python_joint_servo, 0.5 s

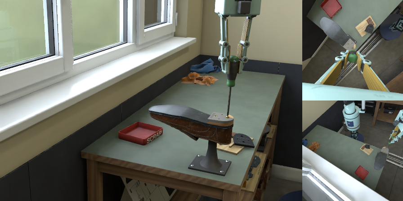R joints -47 36 91 0 53 -61, 590 603 1149, -1 0 -100, -95 -31 1, 31. Torso joints 213. Base. Camera 692 1876 1429, 12 -94 -31, -99 -13 2
arm.servo_j([-0.820, 0.637, 1.585, 0.007, 0.923, -1.072])
arm.gripper.move(0.031)
torso.move(0.213)
base.move(0.000, 0.000, 0.000)

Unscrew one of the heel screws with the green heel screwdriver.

arm.servo_j([-0.820, 0.635, 1.587, 0.006, 0.917, -0.264])
arm.gripper.move(0.000)
